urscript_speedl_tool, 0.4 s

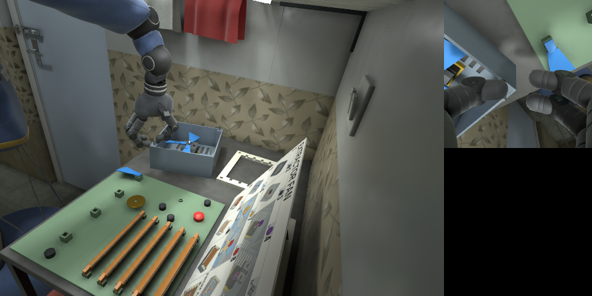R -181 401 687, -11 99 11, -83 -3 -55, 22, tips 0 -23 159, 15 21 160, -15 21 160. Base. Camera 521, 6 50 86, 99 -11 0

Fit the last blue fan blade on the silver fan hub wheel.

speedl(in_tool([0.054, 0.119, 0.110, -0.10, 0.02, -0.69]), a=5)
rq_move(218)
set_thumb([0.000, 0.000, 0.000])
set_index([0.000, 0.000, 0.000])
set_middle([0.000, 0.000, 0.000])
set_base([0.000, 0.000, 0.000])
